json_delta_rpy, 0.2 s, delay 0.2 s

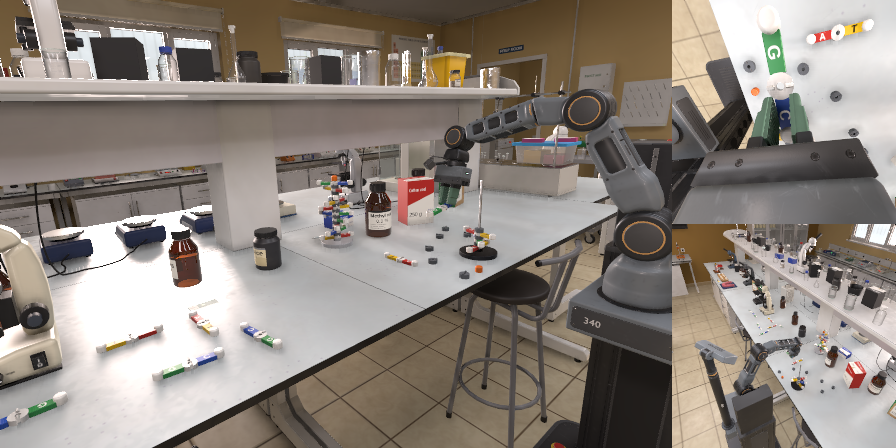R 159 -476 1116, 26 0 -97, 0 -100 0, 17. Base. Camera 1146 226 1369, -59 -76 -26, -78 62 -5

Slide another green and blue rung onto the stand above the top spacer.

{"arm": {"position": {"x": -41.6, "y": 11.5, "z": 23.3}, "rotation": {"roll": -0.8, "pitch": -1.9, "yaw": -15.5}, "grip": 0.00}}
